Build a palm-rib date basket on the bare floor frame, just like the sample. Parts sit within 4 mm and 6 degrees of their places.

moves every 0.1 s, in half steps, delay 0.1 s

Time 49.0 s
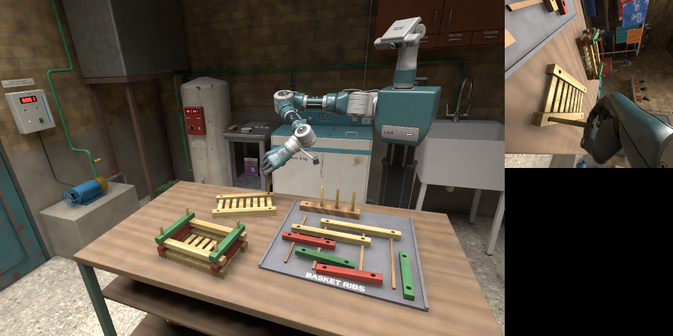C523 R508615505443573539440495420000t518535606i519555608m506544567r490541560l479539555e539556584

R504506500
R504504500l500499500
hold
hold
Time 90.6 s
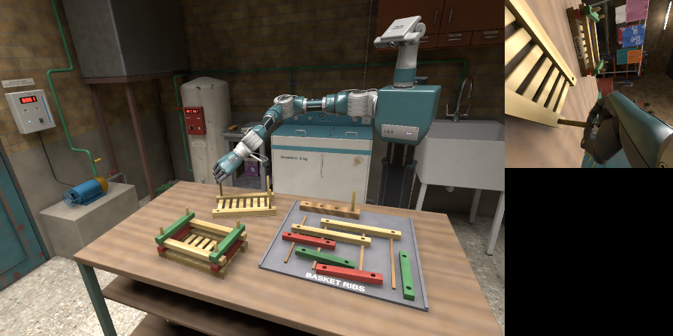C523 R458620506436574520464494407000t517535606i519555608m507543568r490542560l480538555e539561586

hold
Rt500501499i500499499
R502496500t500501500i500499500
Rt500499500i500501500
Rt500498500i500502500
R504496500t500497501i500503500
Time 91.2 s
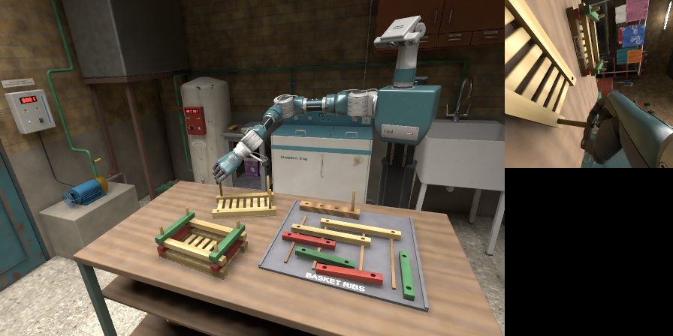C523 R458620506436574520464494407002t517533607i519556608m507543568r490542560l480538555e539561586

R504492500t500497500i500503500
R512474499498498500500t500492501i499510500m500500502r500500502l500500501
R524456493500494500500t500495500m500500504l500500502
R557450483500484502500i498506500m500500505
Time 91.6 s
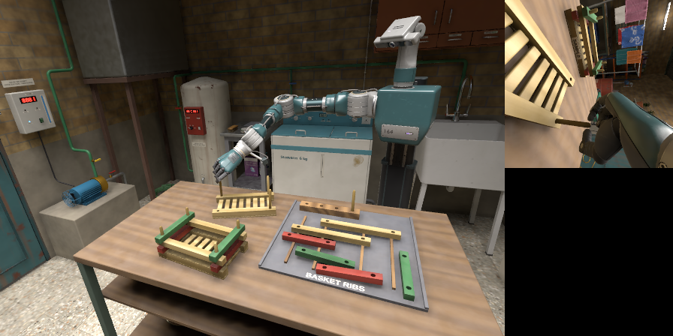C523 R460616506436575518466494406013t517526607i518565608m507543570r490541562l479538556e540560588

R588460471502474500500t500500499i499502500r500500502l500500502
R608476466502466500500m499500502r500500502
R610484464502460500500r500500502
R610492464500458500500m500500501r500500502l500501501
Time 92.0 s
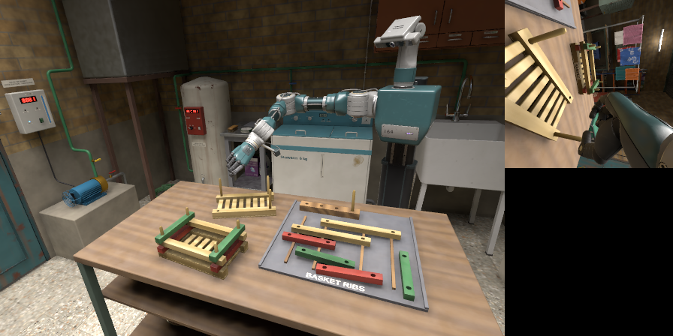C523 R478610499433574505487495401014t517526606i517567608m506543573r490541564l479538558e544559595

R606494466500458498500
R602496468502460498500r500499501l500501501
R598496469502460500500r500499501
R596496469502460500500
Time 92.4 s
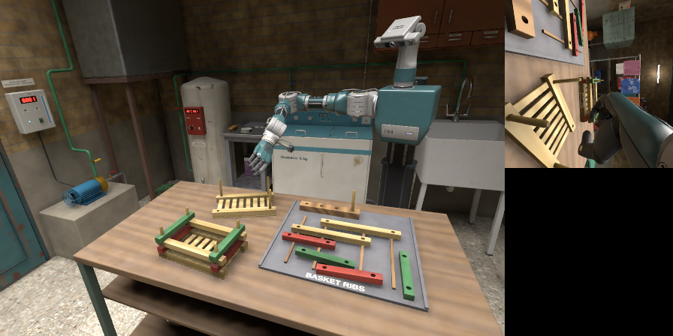C523 R498609492434574487515496401014t517526606i517567608m506543574r490541566l478539559e547559599

R596496469502458500500
R594496469502458500500
R592496471502460500500
R590496471500460500500
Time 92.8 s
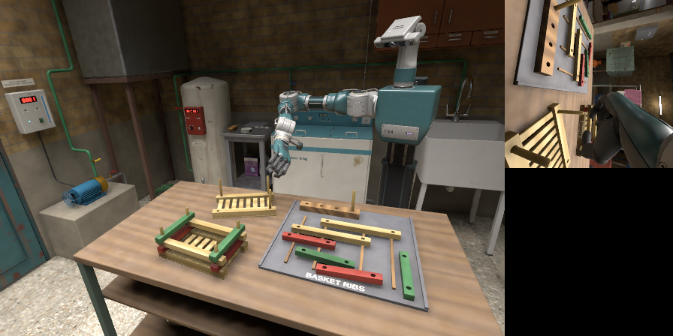C523 R517608485439574470542497409014t517526606i517567608m506543574r490540566l478539559e547558600

R592496471500458500500
R592496469502458500500
R592494469502460500500
R594494467502460500500
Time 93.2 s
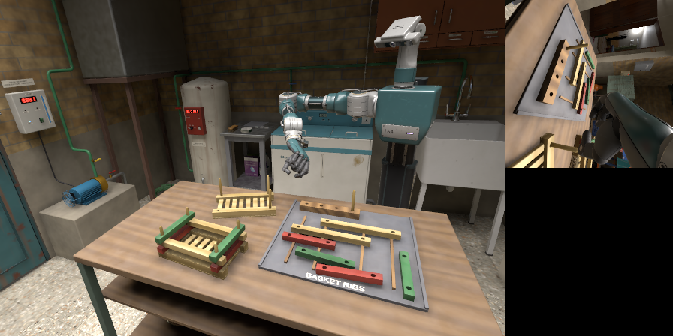C523 R535608479450574455565498424014t517526606i517567608m506543574r490540566l478539559e546559597

R596494467502458500500
R598494465500458500500
R600496465500460500500
R604496464500460502500e471492446
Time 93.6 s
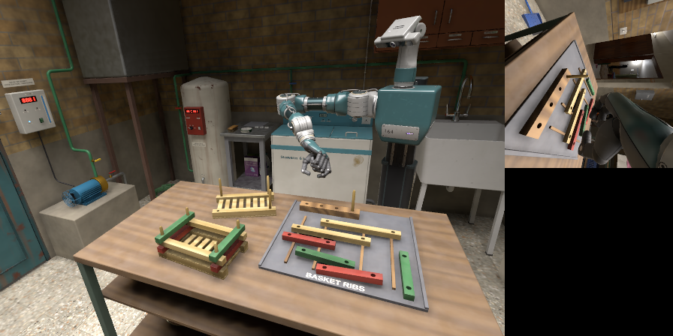C523 R554607472464574443584499446014t517526606i517567608m506543574r490540566l478539559e541560590

R606498462502460502500e468486434
R604500460502462502500
R598510461502468500500
R578518466500476500500
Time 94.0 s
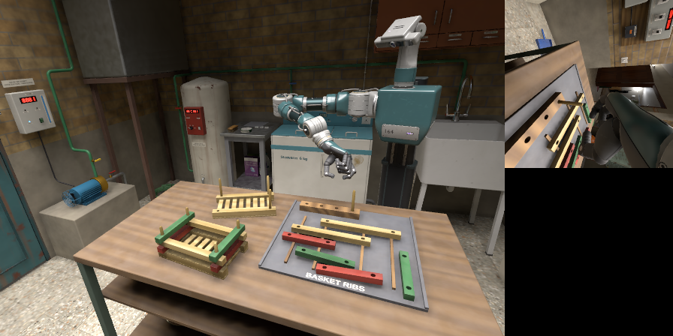C523 R574607464478574437595501469014t517526606i517567608m506543574r490540566l478539559e535559575

R556524473498486500500
R531518484
R514506495500498500500
R504500500
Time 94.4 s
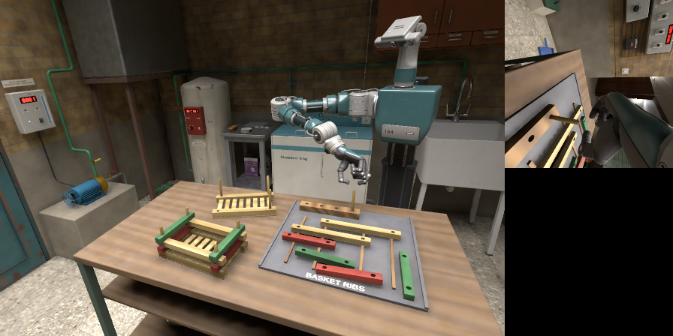C523 R582611460483574435597501475014t517526606i517567608m506543574r490540566l478539559e533560568

hold
hold
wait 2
R506516496
R506530492
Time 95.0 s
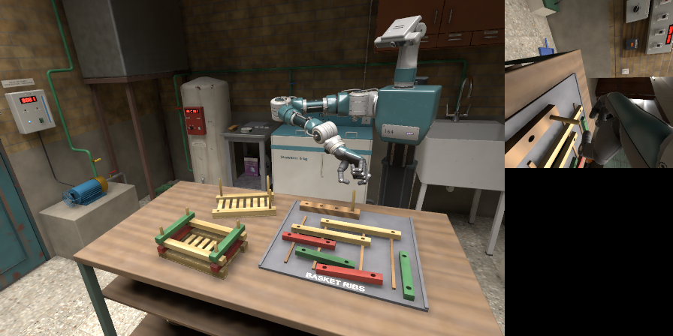C523 R582611460483574435597501475014t517526606i517567608m506543574r490540566l478539559e533561567

R507538490
R505532490498502500500
R504526494
R502518494
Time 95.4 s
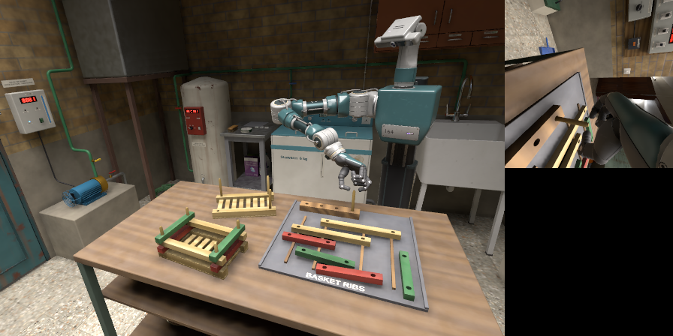C523 R582618458483574435597500474014t517526606i517567608m506543574r490540566l478539559e533564565

hold
hold
hold
hold
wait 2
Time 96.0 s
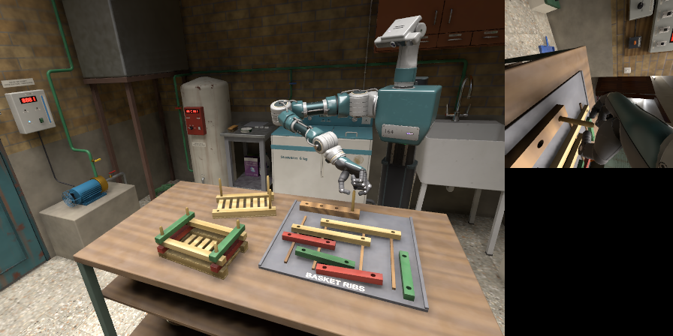C523 R582619457482574435597500474014t517526606i517567608m506543574r490540566l478539559e533564564

hold
R504500500t501505500i501495500
hold
Ri500495500
Rt500502500i500495500
Ri500495500
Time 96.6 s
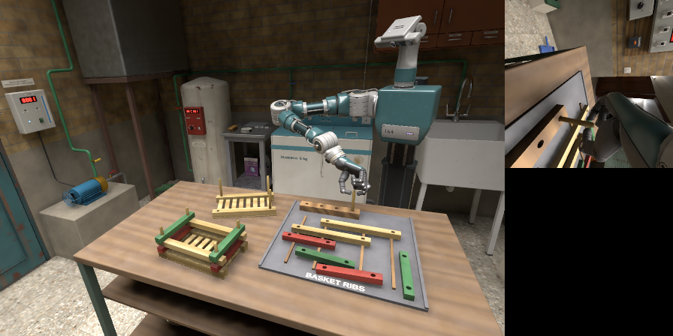C523 R582619457482574435597500474006t518531606i518561608m507543574r490540566l478539559e533564564

Rt500502500i501495500
Rt500503500i501495500
Rt500504500i501495500
Rt500502500i500497500
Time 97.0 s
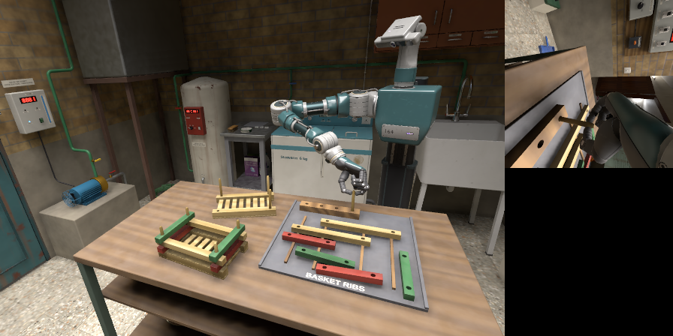C523 R582619457482574435597500474001t518534607i519556609m507543574r490540566l478539559e533564564

Rt500501498i500498498m500500499r500500499
Rt500502498m500500497r500500497l501500498
Rt501504498i501496498
Rm500500497r500500497l501500497
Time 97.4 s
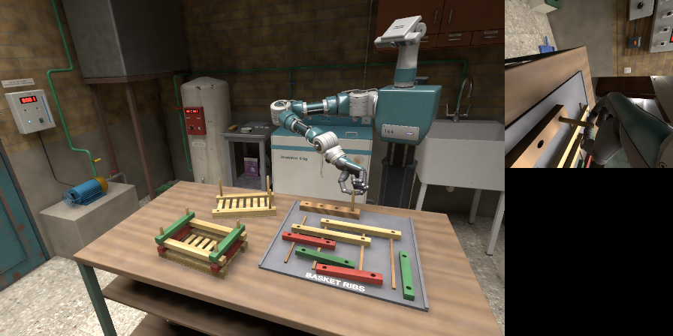C523 R582619457482574435597500474000t518534606i519555608m507543572r490540564l479539558e533564564

Rt500503499m500500497r500500497
hold
Rm500500497r500501498l500501498
hold
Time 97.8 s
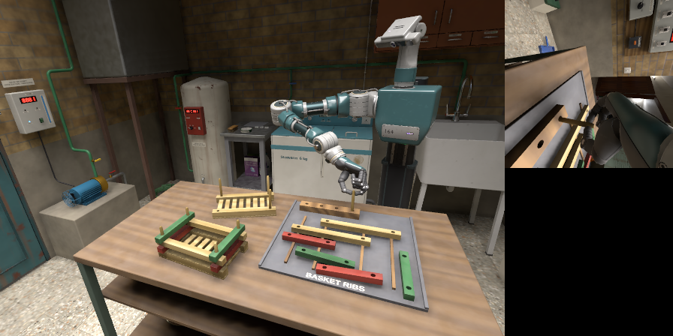C523 R582619457482574435597500474000t518534606i519555608m507543568r490541561l479540555e533564564

Rl501499500
Rl501499500
hold
Rl501499500
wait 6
R504484500e500486500
R504466500
R500450498
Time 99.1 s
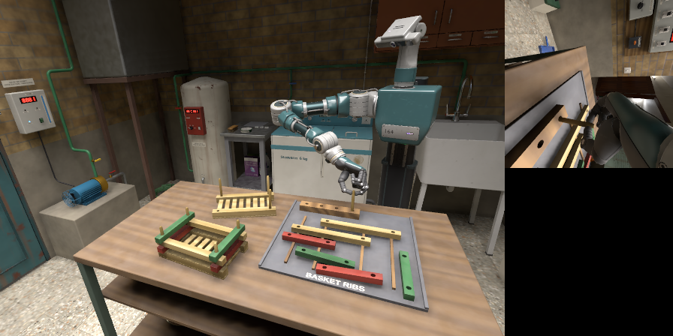C523 R582618457482574435597500474000t518534606i519555608m507543567r490541560l480538555e533562564

R492448496
R465452488500506500500
R433462478500512500500
R406476469500518500500
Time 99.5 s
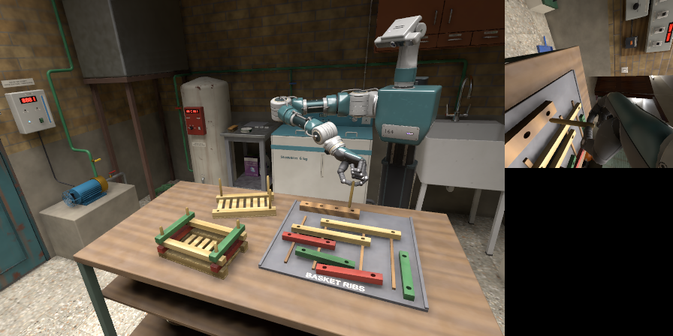C523 R577608456481574435596500472000t517534606i519555608m507543567r490541560l480538555e533559566

R396488468500520500500
R391498476500522500500
R390500488500522500500
R390500500500522500500e503496516
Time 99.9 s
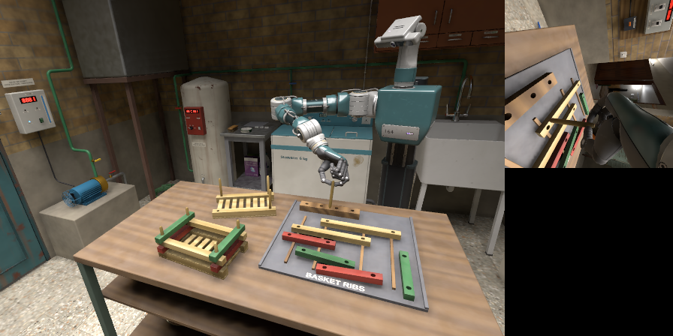C523 R555606450473574438591500459000t517534606i519555608m507543567r490541560l480538555e533560568

R389500508500524500500
R389500514500526502500
R391500520500526502500
R392500526500526500500
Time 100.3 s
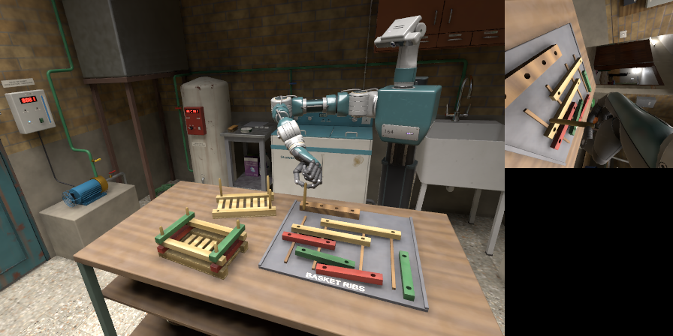C523 R532606452463574444583500445000t517534606i519555608m507543567r490541560l480538555e534560571

R392500530500526500500
R394500532500524502500e503496514
R392500532500524502500
R392498532500526502500
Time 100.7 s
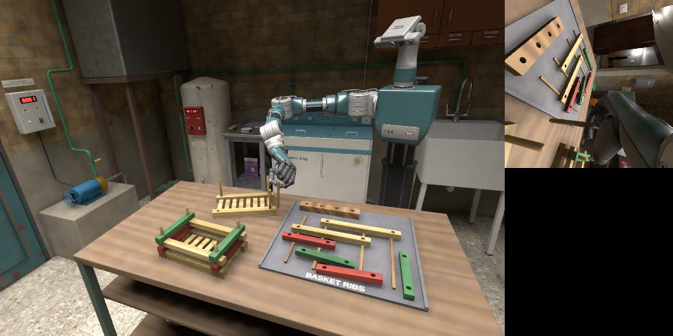C523 R510607459454574451573499431000t517534606i519555608m507543567r490541560l480538555e535560574

R394500532502526500500
R394500532502524500500
R394500532500522500500
R394502532500522502500e493502478
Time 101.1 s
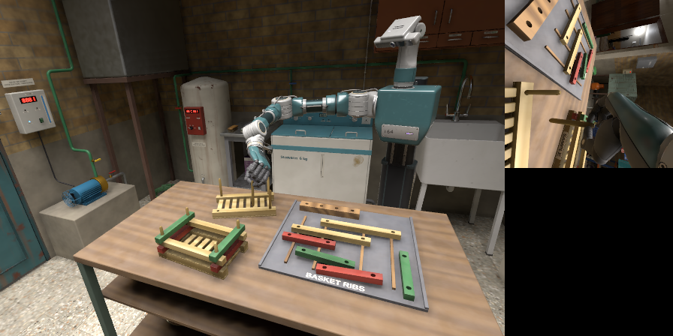C523 R487607465447574460560500420000t517534606i519555608m507543567r490541560l480538555e535561573

R394504532500522502500
R400506529500520502500
R410514527500516500500
R433520520500510500500
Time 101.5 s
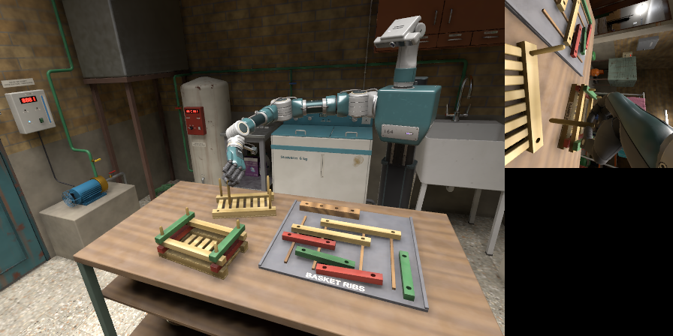C523 R465608472442574467548499412000t517534606i519555608m507543567r490541560l480538555e533562567

R457526516500506502500
R481518509
R496506504
hold
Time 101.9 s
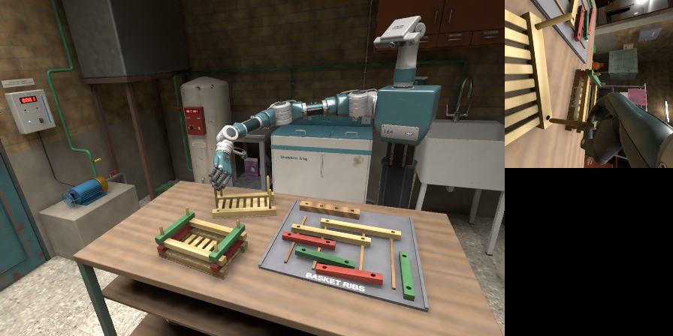C523 R457613474440574469545499411000t517534606i519555608m507543567r490541560l480538555e533565563

hold
hold
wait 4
R506496500
hold
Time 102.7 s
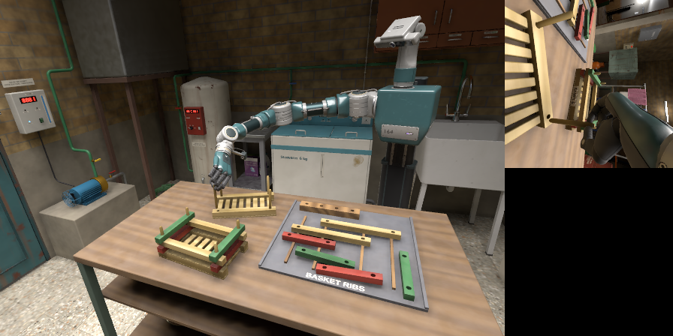C523 R457613474440574469545500411000t517534606i519555608m507543567r490541560l480538555e533565563

R504496500
hold
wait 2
R504498500498500498500
R506502500494500496500
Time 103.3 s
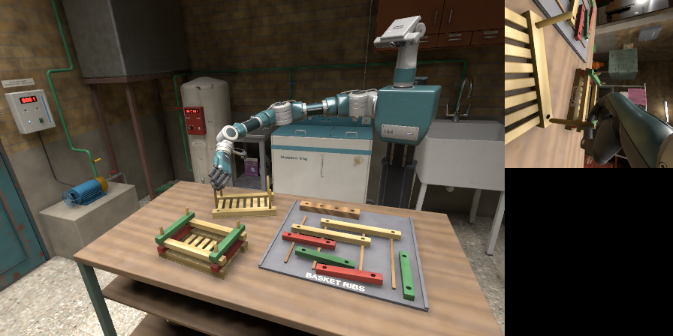C523 R457612474441574469545499411000t517534606i519555608m507543567r490541560l480538555e533565563

R506504502492500496500
R504504502492500498500
R504502502494500498500
R504506500
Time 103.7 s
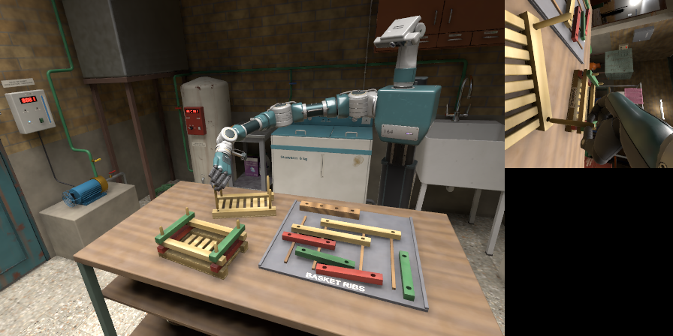C523 R457614474443574466545494411000t517534606i519555608m507543567r490541560l480538555e533567564

R504504500
R504506500
R504506500
R504506500
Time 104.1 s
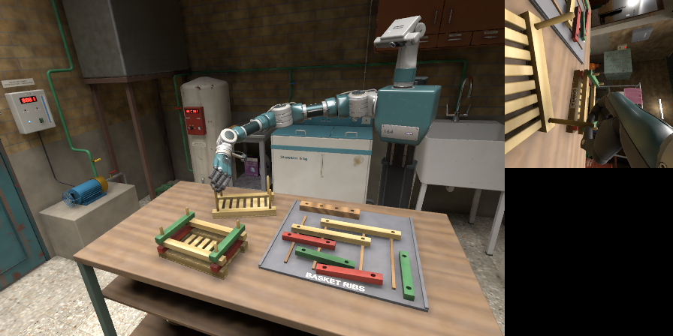C523 R457615474443574465545493411000t517534606i519555608m507543567r490541560l480538555e533568563

hold
R504500500
hold
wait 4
R506508500500500502500
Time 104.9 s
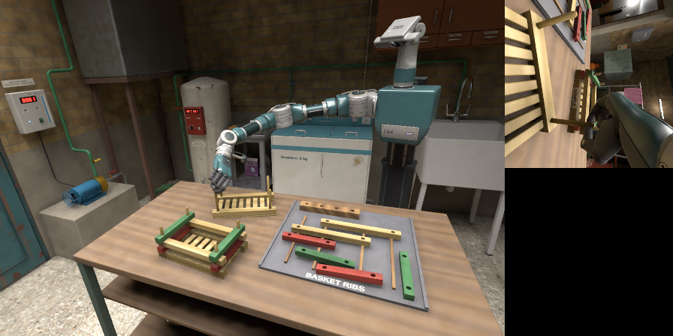C523 R457616474443574465545493411000t517534606i519555608m507543567r490541560l480538555e533568563

R506518500
R506522502
R502516502
R504508500
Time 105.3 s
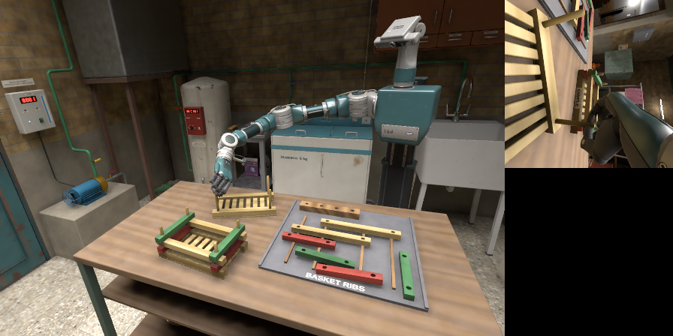C523 R457620475442574465545493411000t517534606i519555608m507543567r490541560l480538555e533570563

hold
hold
hold
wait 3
R504496500t500501499i500498499
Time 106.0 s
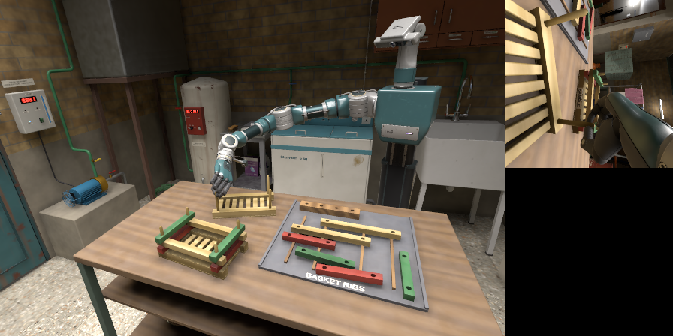C523 R457620474442574465545493411000t517534606i519555608m507543567r490541560l480538555e533570563

Rt500499500i500499500
Ri500501500
R504496500t500498500i500502500
R504494500t500498500i500503499e498496494
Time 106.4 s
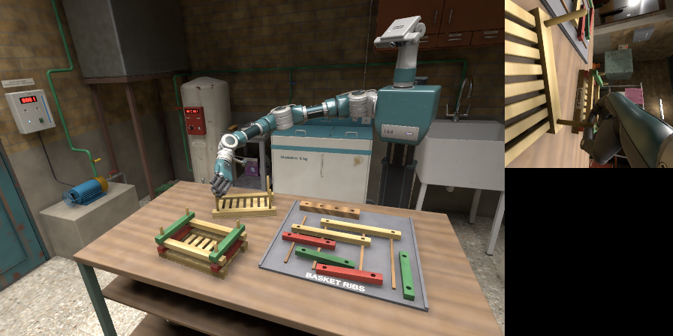C523 R457620474442574465545493411002t517533606i519556609m507543567r490541560l480538555e533570563

R504490500t500497501i500503500e498490496
R510472505t500492500i499510499m500500503r500500502l500500501
R518452509t500494500m500500505l500500502
R521436513t500498499i499507499m500500505r500500503
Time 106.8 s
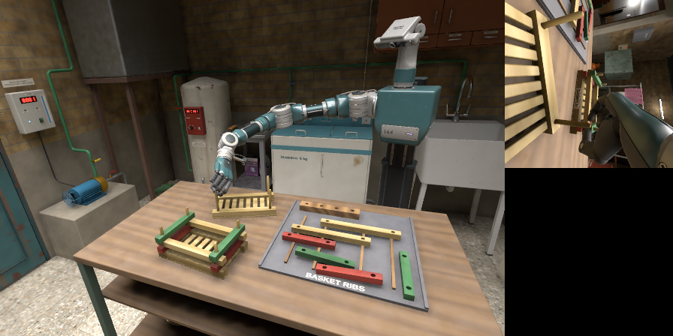C523 R458616475442574465545493411013t517526607i518565608m507543570r490541562l479538556e533567566

R523438511i499502500m500500504
R516458507t500501500r500500502l500500501
Rr500500502l500500501
hold
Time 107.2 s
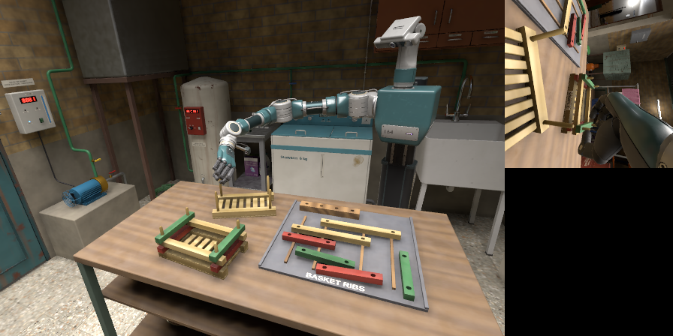C523 R461607477442574465545493411013t517527606i517567608m507543574r490541564l479538558e534563570

Rr500500502l500501501
Rr500499501
Rl500501501
hold
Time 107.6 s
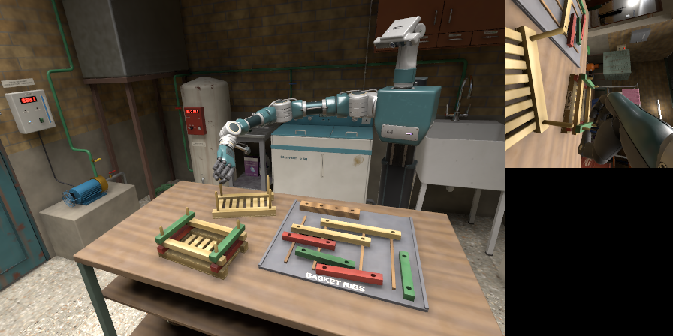C523 R461607477442574465545493411013t517527607i517567608m507543574r490540566l479539559e534563570

Rt500499502i499502503l500500501
Rt501493510i498510512
Rt502481517i497524517
Rt501469515i499532512
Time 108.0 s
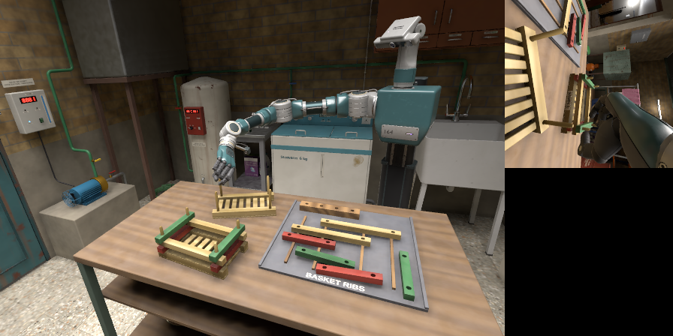C523 R461607477442574465545493411027t518519617i515579621m507543574r490540566l479539560e534563570

Rt498470506i500526503
hold
Rt497491498
hold
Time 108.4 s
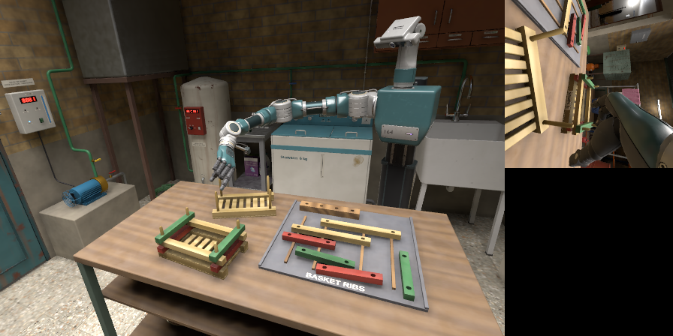C523 R461607477442574465545493411071t515488623i515605624m507543574r490540566l479539560e534563570

hold
R508498498500502500500t500503501i501499500
R529502484500506500500t500511501i500494501
R552506465502512498500t500511501i500489501
R573510448504520494500t500512500i500486501e500474502
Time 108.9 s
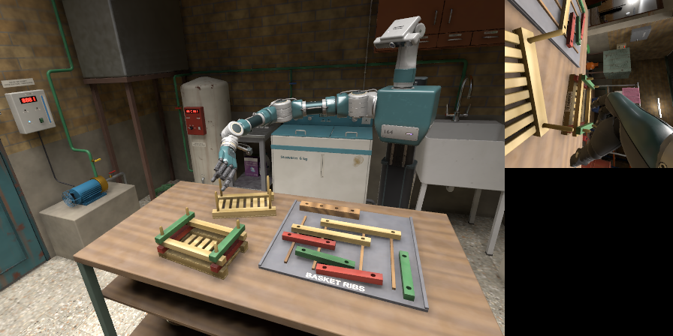C523 R465609474442575468542493409059t515497625i515598625m507543574r490540566l479539560e534563571

R581510442504524494500t500511500i500486501e495462490
R581510442504524494500t500513500i500487500
R577512448502524496500t500514500i500488500
R571512450502524496500t500513500i500489500e494494472
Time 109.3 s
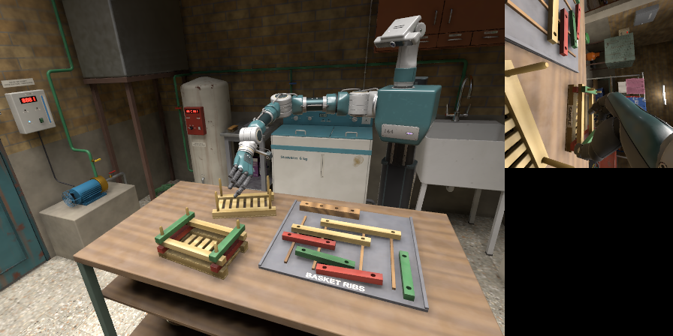C523 R480611463440577479526495404035t515512624i515581625m507543574r490540566l479539560e533555568

R575514448502526496500t500510500i500489500e492516467
R581514442502530498500t500507500i500495500
R588514437502534500500t500502500i500496500
R594512431502536502500t500499500i500499500
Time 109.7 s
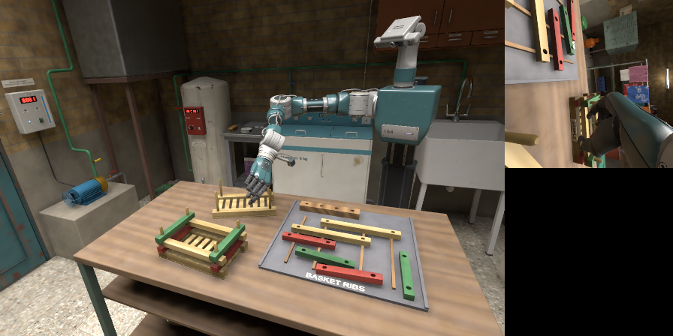C523 R496614452439579493507496400021t515522624i515572626m507543574r490540566l479539560e532559559

R598516427502538500500t500503499i500494499m500500499r500500499l500500499
R600516425500538496500t500501500i500499500m500500501r500500501l501500500e504518388
R598516427500536492500t500503500i500497500m499500500r499500500e512514383
R596516429499534486500t500500501i500502500m500500501r500500501e520514385
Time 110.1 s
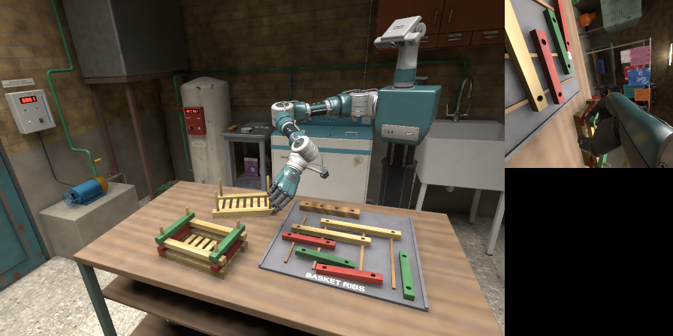C523 R515618438441580508482497402018t515523624i515569625m506543574r490540566l479539559e533563538

R594520433497532480500e526520395
R590524435495530478500e531524404
R577530444495524480500e530526424
R558536459497514486500t500500499
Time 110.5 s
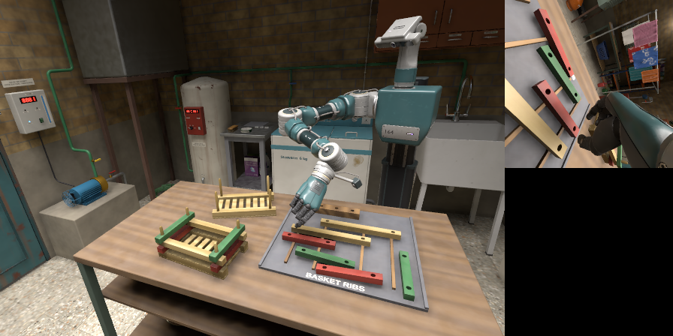C523 R533623425456588517462499407019t515523625i515570625m507543574r490540566l479539560e538567518

R535534476498508492500
R517518491
R506504498498500500500
hold
